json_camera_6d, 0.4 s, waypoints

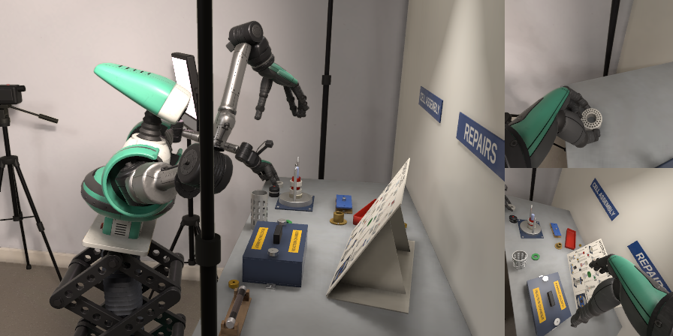R 65 -139 1232, -1 96 27, 86 -13 49, 96, tips 15 -12 123, 21 106 124, 4 106 125, -13 107 122, -28 104 102. L 103 63 2007, 55 83 14, -17 27 -95, 25, tips 15 -19 124, 15 -74 125, 7 -44 72, -10 -40 64, -21 -39 58. Base. Camera 629, 1 -96 -28
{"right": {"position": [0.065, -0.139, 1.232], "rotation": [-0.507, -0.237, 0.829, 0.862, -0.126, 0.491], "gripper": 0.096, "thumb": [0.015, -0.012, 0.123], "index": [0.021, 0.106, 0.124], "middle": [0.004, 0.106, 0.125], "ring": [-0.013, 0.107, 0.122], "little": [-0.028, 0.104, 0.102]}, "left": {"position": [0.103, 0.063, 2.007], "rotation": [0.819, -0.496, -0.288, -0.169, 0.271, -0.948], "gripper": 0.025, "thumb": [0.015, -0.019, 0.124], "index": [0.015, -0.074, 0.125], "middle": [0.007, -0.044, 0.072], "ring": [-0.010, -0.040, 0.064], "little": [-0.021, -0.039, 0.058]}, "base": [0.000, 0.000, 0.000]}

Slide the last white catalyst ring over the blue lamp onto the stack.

{"right": {"position": [0.065, -0.139, 1.232], "rotation": [-0.507, -0.237, 0.829, 0.862, -0.126, 0.491], "gripper": 0.096, "thumb": [0.015, -0.012, 0.123], "index": [0.021, 0.106, 0.124], "middle": [0.004, 0.106, 0.125], "ring": [-0.013, 0.107, 0.122], "little": [-0.028, 0.104, 0.102]}, "left": {"position": [0.104, 0.052, 2.004], "rotation": [0.820, -0.496, -0.287, -0.168, 0.271, -0.948], "gripper": 0.010, "thumb": [0.015, -0.027, 0.123], "index": [0.016, -0.066, 0.124], "middle": [0.007, -0.044, 0.067], "ring": [-0.010, -0.040, 0.059], "little": [-0.021, -0.039, 0.054]}, "base": [0.000, 0.000, 0.000]}
